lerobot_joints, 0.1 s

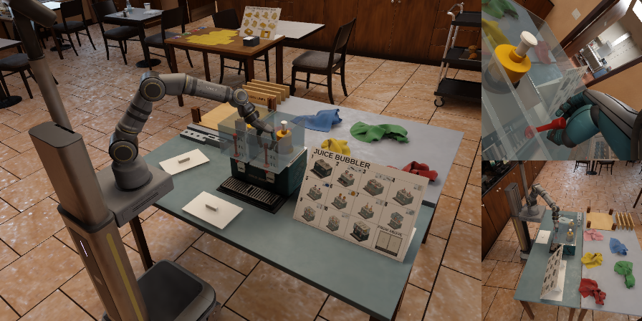R joints 39 28 -1 86 -37 43 55, 427 -392 270, -10 -3 -99, 26 -97 0, 25, tips 12 20 105, 18 59 106, 3 58 105. Torso joints 574. Base. Camera -553 -1081 1005, 64 54 -55, 61 -79 -7
{"j1.pos": 39.0, "j2.pos": 27.7, "j3.pos": -1.0, "j4.pos": 85.9, "j5.pos": -36.6, "j6.pos": 43.1, "j7.pos": 55.3, "grip.pos": 31, "thumb_x.pos": 12.3, "thumb_y.pos": 20.4, "thumb_z.pos": 104.6, "index_x.pos": 17.5, "index_y.pos": 58.5, "index_z.pos": 105.8, "middle_x.pos": 3.4, "middle_y.pos": 57.9, "middle_z.pos": 105.4, "t1.pos": 574.2, "forward.pos": 0.0, "left.pos": 0.0, "turn_left.pos": 0.0}

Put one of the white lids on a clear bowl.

{"j1.pos": 39.4, "j2.pos": 26.8, "j3.pos": -0.5, "j4.pos": 84.7, "j5.pos": -35.6, "j6.pos": 44.9, "j7.pos": 53.6, "grip.pos": 31, "thumb_x.pos": 12.3, "thumb_y.pos": 20.6, "thumb_z.pos": 104.6, "index_x.pos": 17.5, "index_y.pos": 58.5, "index_z.pos": 105.9, "middle_x.pos": 3.5, "middle_y.pos": 57.6, "middle_z.pos": 105.4, "t1.pos": 574.3, "forward.pos": 0.1, "left.pos": 0.2, "turn_left.pos": 0.0}
